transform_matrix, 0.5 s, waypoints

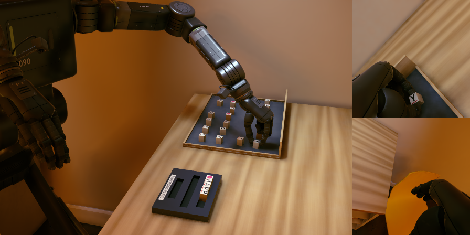R 413 -250 245, 0 0 -100, 100 0 0, 96, tips 15 -12 123, 21 106 124, 4 106 125, -13 107 122, -28 104 102. L 547 413 31, 0 0 -100, -99 -15 0, 6, tips 15 -31 125, 16 -61 126, 6 -43 74, -10 -41 66, -22 -39 59. Base. Camera 1027 -663 619, -54 74 -41, 81 59 0
right matrix: 0.001 1.000 -0.003 0.413 1.000 -0.001 -0.001 -0.250 -0.001 -0.003 -1.000 0.245; gripper: 0.096; thumb: 0.015 -0.012 0.123; index: 0.021 0.106 0.124; middle: 0.004 0.106 0.125; ring: -0.013 0.107 0.122; little: -0.028 0.104 0.102
left matrix: 0.147 -0.989 0.000 0.547 -0.989 -0.147 -0.001 0.413 0.001 0.001 -1.000 0.031; gripper: 0.006; thumb: 0.015 -0.031 0.125; index: 0.016 -0.061 0.126; middle: 0.006 -0.043 0.074; ring: -0.010 -0.041 0.066; little: -0.022 -0.039 0.059
base: 0.000 0.000 0.000

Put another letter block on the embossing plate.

left matrix: 0.172 -0.985 -0.002 0.550 -0.985 -0.172 -0.002 0.386 0.002 0.002 -1.000 0.061; gripper: 0.000; thumb: 0.017 -0.047 0.120; index: 0.018 -0.045 0.121; middle: 0.006 -0.044 0.069; ring: -0.010 -0.041 0.061; little: -0.021 -0.040 0.055
